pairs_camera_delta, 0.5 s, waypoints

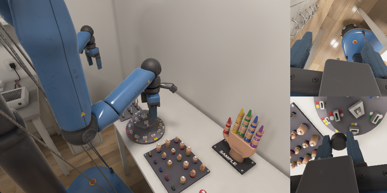R 35 77 751, 6 82 57, -13 -56 82, 29. L -345 -216 1157, 5 81 58, 76 35 -55, 94. Base. Camera 634, -5 -81 -58

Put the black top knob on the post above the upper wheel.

R: position x=-40 y=-14 z=+36 rotation rx=-0.8 ry=-16.5 rz=-11.0 grip=-28 | L: position x=+0 y=+0 z=+0 grip=+1 | base forward=+0 left=+0 turn_left=+0.0
